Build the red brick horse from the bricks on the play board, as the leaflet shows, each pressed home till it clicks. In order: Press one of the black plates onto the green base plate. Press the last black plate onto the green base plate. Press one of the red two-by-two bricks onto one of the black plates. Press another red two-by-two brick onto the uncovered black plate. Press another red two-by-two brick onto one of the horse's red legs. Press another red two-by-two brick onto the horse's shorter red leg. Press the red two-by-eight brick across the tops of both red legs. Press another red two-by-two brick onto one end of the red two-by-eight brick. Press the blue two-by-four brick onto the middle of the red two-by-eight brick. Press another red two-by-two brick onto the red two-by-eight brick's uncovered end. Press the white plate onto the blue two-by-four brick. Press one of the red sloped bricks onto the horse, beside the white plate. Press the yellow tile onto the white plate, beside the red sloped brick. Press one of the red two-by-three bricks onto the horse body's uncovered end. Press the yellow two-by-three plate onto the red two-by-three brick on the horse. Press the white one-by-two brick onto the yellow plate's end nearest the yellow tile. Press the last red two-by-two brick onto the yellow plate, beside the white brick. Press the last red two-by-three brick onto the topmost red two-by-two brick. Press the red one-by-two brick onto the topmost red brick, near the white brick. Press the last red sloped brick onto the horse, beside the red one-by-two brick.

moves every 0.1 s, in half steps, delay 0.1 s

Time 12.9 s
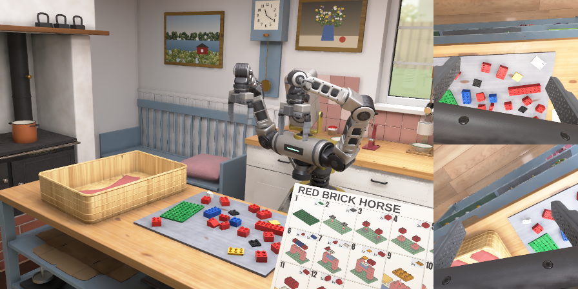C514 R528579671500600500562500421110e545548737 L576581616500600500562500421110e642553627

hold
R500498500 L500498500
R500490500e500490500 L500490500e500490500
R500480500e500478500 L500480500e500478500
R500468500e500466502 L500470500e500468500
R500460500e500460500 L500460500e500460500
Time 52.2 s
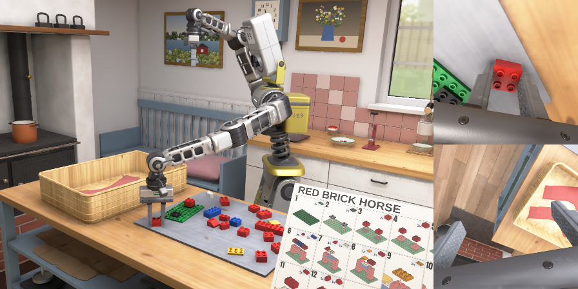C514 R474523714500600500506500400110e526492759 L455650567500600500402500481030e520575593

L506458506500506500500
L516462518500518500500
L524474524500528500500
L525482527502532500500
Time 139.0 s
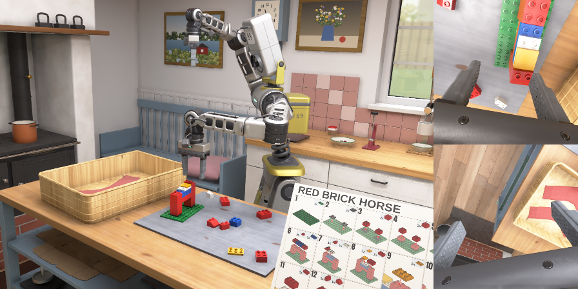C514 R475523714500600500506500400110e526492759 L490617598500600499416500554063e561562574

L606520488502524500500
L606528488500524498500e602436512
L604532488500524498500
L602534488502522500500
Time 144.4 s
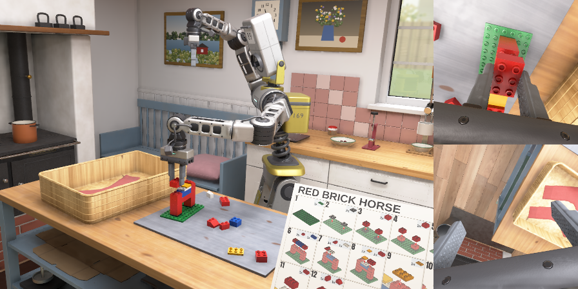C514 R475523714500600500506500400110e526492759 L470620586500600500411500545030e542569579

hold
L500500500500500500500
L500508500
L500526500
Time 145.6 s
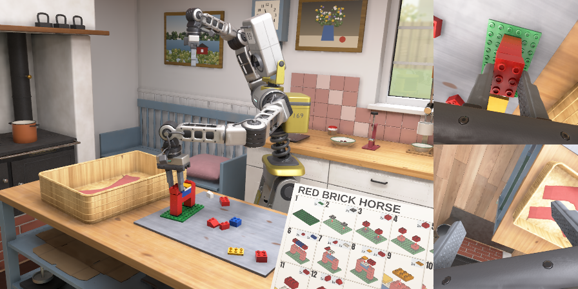C514 R475523714500600500506500400110e526492759 L470626587512599504411509545030e536571582

L504502500498500504500
L504502500496500512500
L502504500496500516500
L500504500496500514500
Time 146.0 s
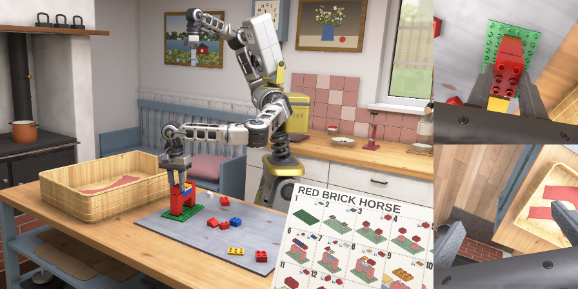C514 R474523714500600500506500400110e526492759 L471627587506600502410505544030e540571580

L500512500498500508500
L502526500
L502532498
hold
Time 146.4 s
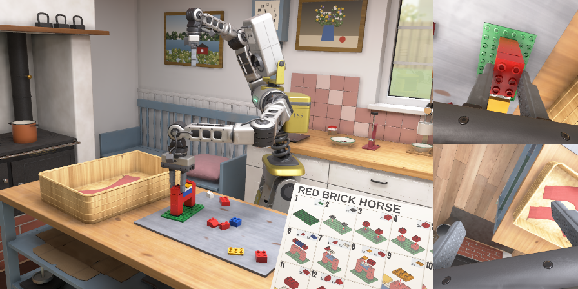C514 R475522715500600500506500400110e526492759 L471628587500600500410500544030e542571579

L502520498
L500510500500500500500
L500504500
L500502500
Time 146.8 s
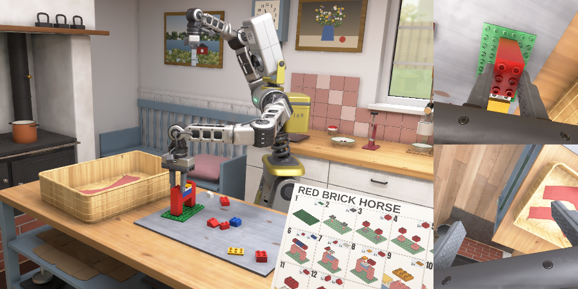C514 R475523714500600500506500400110e526492759 L471628587500600500410500544030e543571579

hold
hold
L498502500500500500534
hold
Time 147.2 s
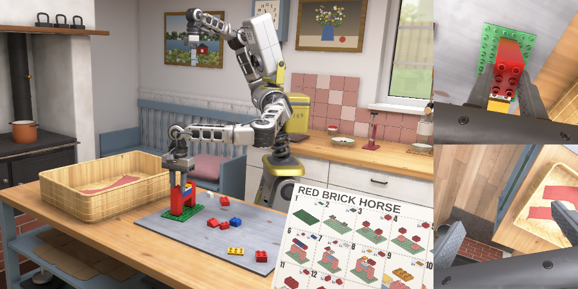C514 R475523714500600500506500400110e526492759 L471628587500600500410500544051e542571579

hold
L500500500
L500486500
L500462500
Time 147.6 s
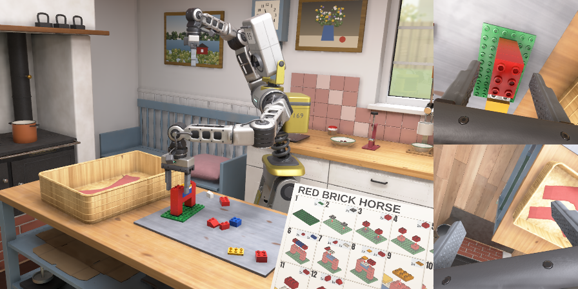C514 R474523714500600500506500400110e526492759 L471626587500600500410500544064e542571579

L508450490500492500500
L523458472500480500500
L533474461500468500500
L535488455500462500500
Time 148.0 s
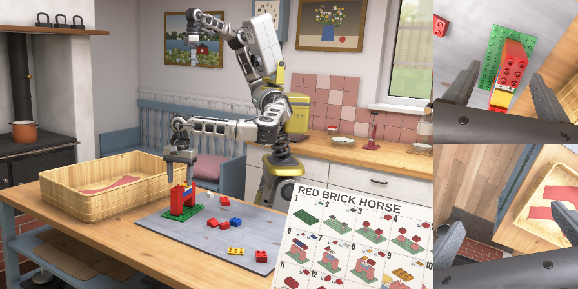C514 R475523714500600500506500400110e526492759 L475618582500600500405500532064e547567577

L537498455500462500500
L537500453500462500500
L537502453500460500500
L537504453500460500500
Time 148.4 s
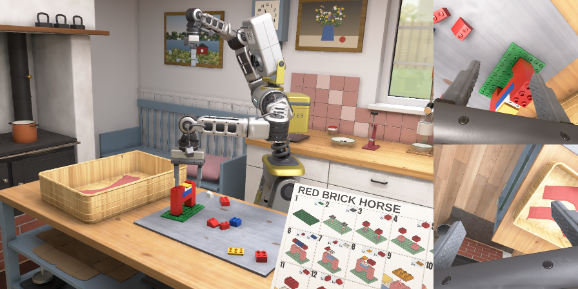C514 R475523714500600500506500400110e526492759 L483618572499600500400499503064e555564575

L539508455500462498500
L537512455500462500500
L537514455500462500500
L535516455500460500500
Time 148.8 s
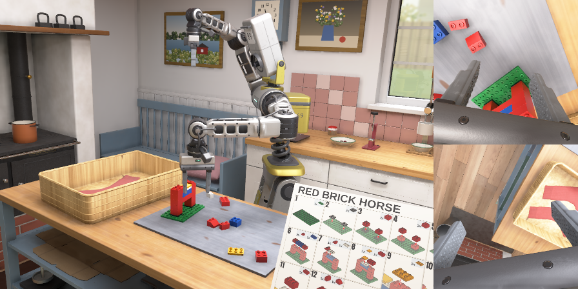C514 R474523714500600500506500400110e526492759 L491620562500600500403500474064e562561574

L535518457500460500500
L537518457500462500500
L537516457500462500500
L535516455500460500500
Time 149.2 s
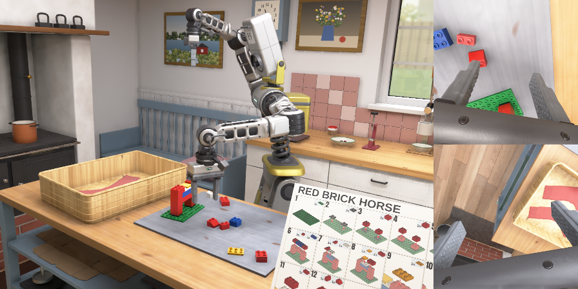C514 R475523714500600500506500400110e526492759 L498624553500600500415500447064e567558574

L535518455500460500500
L535518455500462500500
L535518457500462500500
L537518457500462498500
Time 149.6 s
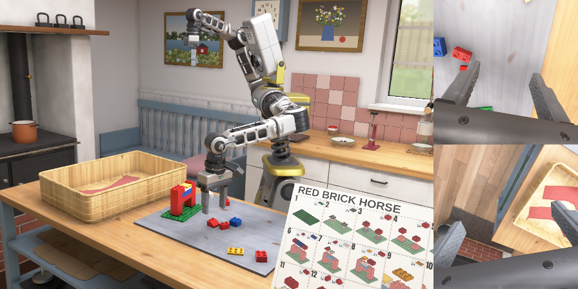C514 R475523714500600500506500400110e526492759 L507628542500600500437500422064e569557574

L537516457500462500500
L535518457498460500500
L535518455498460500500
L535518457500462500500
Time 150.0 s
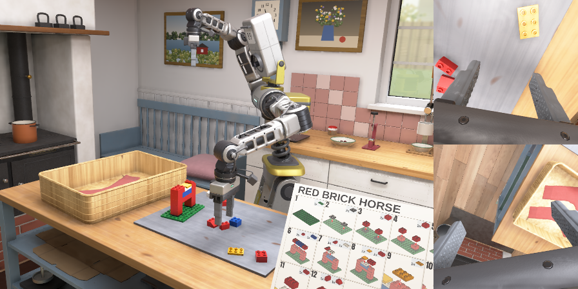C514 R474523714500600500506500400110e526492759 L515632532500600500462500407064e570557574

L537520457500462500500
L533524459500462500500
L527528467500468500500
L516534478500480500500
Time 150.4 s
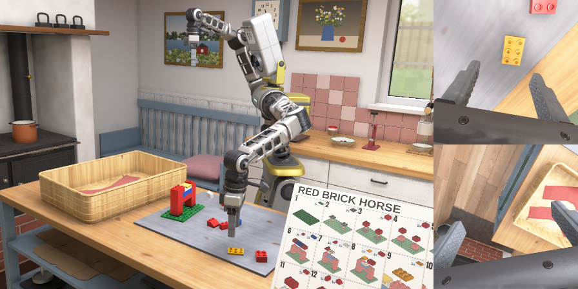C514 R474523714500600500506500400110e526492759 L521638525500600500487500401064e569558574

L508528488
L504514496500498498500
hold
hold
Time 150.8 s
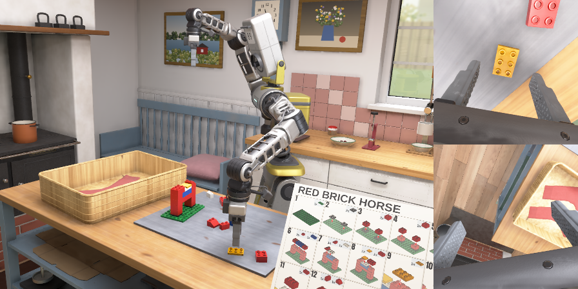C514 R474523714500600500506500400110e526492759 L522640524501600500489500401064e567560574

hold
L498514500
L500528502
L500538502
L500538500
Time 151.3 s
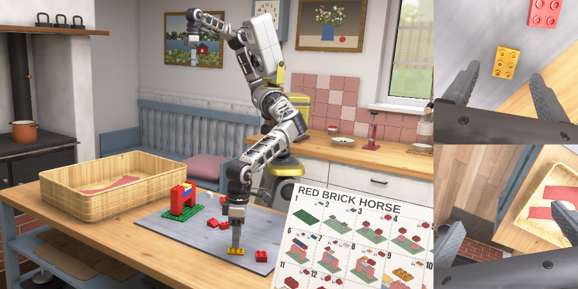C514 R474523714500600500506500400110e526492759 L522645524500600500489500401064e565562574

L500534500
L500524500
hold
hold
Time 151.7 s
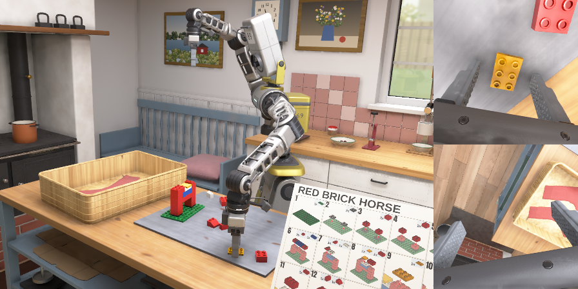C514 R474523714500600500506500400110e526492759 L522651524501600500489500401064e563565574

L500500500
hold
L500500500500500502460
L500500500500500502460
L502500500500500500460
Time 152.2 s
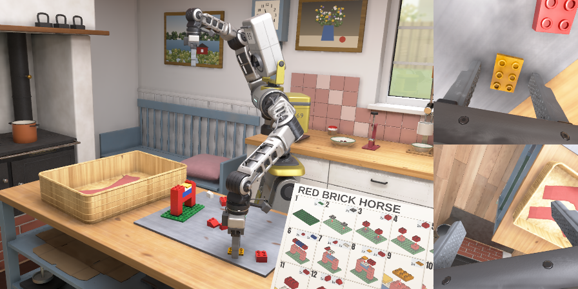C514 R474523714500600500506500400110e526492759 L522651524500600500489500401032e563565574

L500500500500500500490
L498496500500500500490
L498478500500500500490
L496458506500498500500
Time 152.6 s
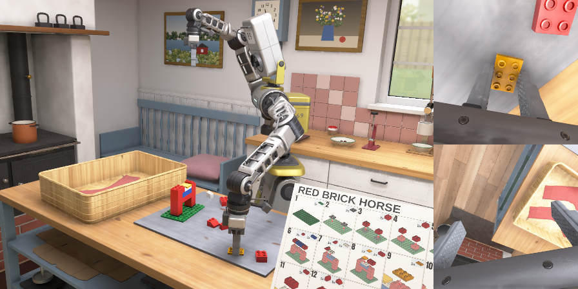C514 R474523714500600500506500400110e526492759 L522650524500600500489500401030e564564574

L481452526500486500500
L461456547500474500500
L451464561500468500500
L449472563500464500500
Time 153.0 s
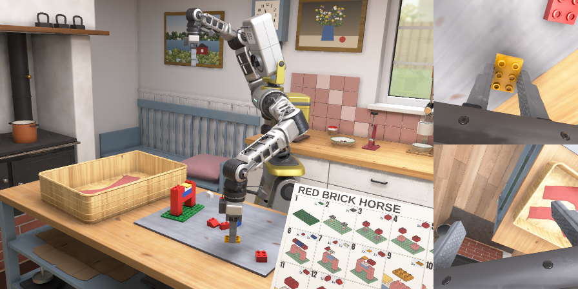C514 R474523714500600500506500400110e526492759 L515639532500600499505500400030e568559574

L449474565500462500500
L449474565502462500500
L449474565502464500500
L449476565500464500500
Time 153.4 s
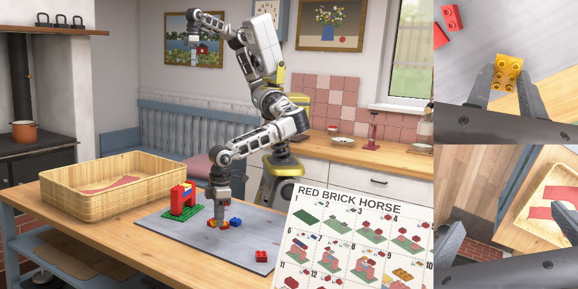C514 R475523714500600500506500400110e526492759 L505634545500600500529500404030e567559574

L449476565500462500500
L449474563502462500500
L449474563502462500500
L447474565500462500500
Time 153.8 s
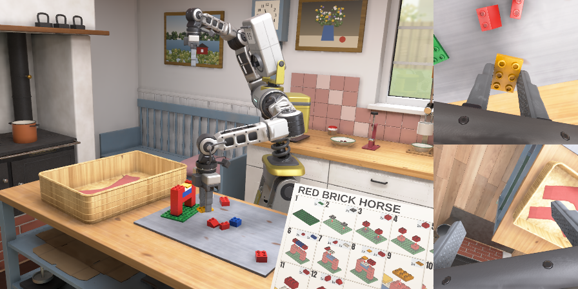C514 R475523714500600500506500400110e526492759 L494629558500600500554500416030e563562574

L449474565500464500500
L449474563500464500500
L449474563500462500500
L449476565500462500500e448516511
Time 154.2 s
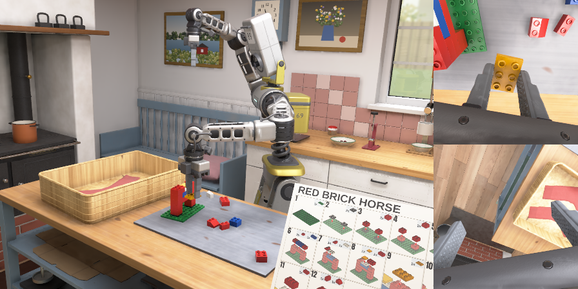C514 R475523714500600500506500400110e526492759 L483623572500600500575500433030e554567575

L451478563500464500500e448514513
L455482557500468500500e454510513
L465496541500480500500e466508511
L480508524502490500500e476512510
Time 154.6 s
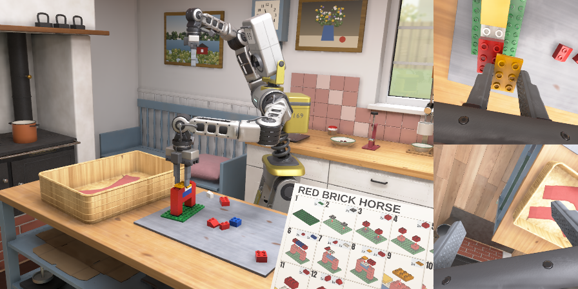C514 R474523714500600500506500400110e526492759 L473619585500600499589499454030e544569578

L492510512e494508504
hold
hold
hold
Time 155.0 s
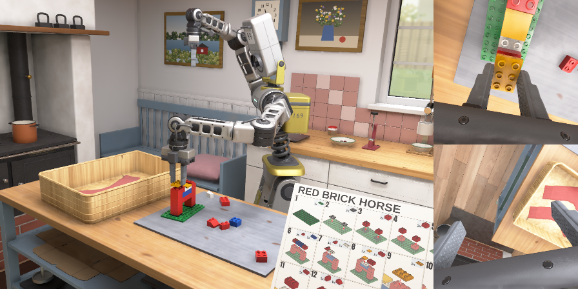C514 R474523714500600500506500400110e526492759 L471620587500600500590500456030e542570579

L502504500494500514500
L506508502491500526500
L506508502494500520500
L502506502
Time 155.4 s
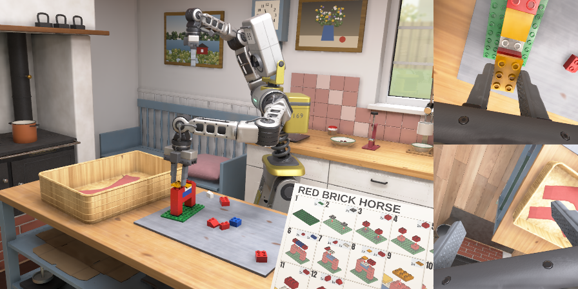C514 R475523714500600500506500400110e526492759 L472621587489599496589508456030e549568576

L496504500
L494502498
L494500498
L496502498
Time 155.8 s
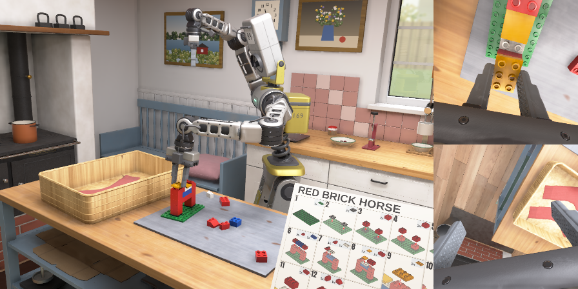C514 R474523714500600500506500400110e526492759 L471622587488599496589509456030e549569577

L496502498502502492500
L498504500504502484500
L500504500506500484500
L502506500504500486500
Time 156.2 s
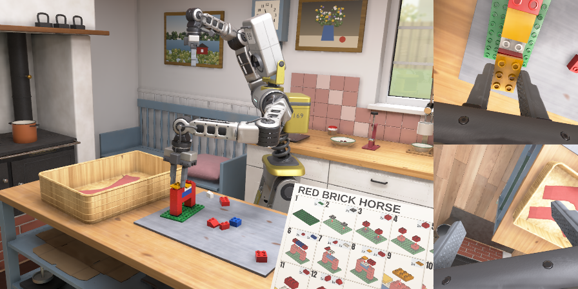C514 R474523714500600500506500400110e526492759 L471622587497600499589503455030e544570578

L502518500502500490500
L504530500500500494500
L504532500
L504524500
